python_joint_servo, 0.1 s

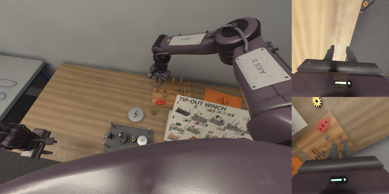R joints 87 17 -127 60 -55 16 7, 581 -172 961, -1 0 -100, 74 67 0, 22. L joints 74 91 -111 114 -54 -14 3, 295 416 962, 0 0 -100, -97 26 0, 39. Torso joints 920. Base. Head -10 60. Camera 122 -9 1614, 49 -9 -87, -17 -98 0
right.servo_j([1.525, 0.292, -2.210, 1.047, -0.968, 0.271, 0.119])
right.gripper.move(0.022)
left.servo_j([1.286, 1.585, -1.943, 1.987, -0.950, -0.247, 0.059])
left.gripper.move(0.039)
torso.move(0.920)
base.move(0.000, 0.000, 0.000)
head.move(-0.174, 1.047)

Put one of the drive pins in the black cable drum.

right.servo_j([1.518, 0.290, -2.217, 1.042, -0.955, 0.264, 0.121])
left.servo_j([1.288, 1.588, -1.941, 1.990, -0.954, -0.247, 0.060])
